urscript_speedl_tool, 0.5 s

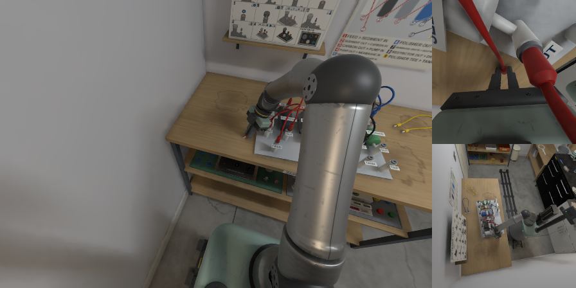R 151 598 500, -28 95 -10, 32 0 -95, 13. Base. Camera 1422, 0 80 59, 100 0 0

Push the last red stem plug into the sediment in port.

speedl(in_tool([-0.037, 0.008, -0.167, 0.02, 0.08, 0.06]), a=5)
rq_move(255)
set_base([0.000, 0.000, 0.000])
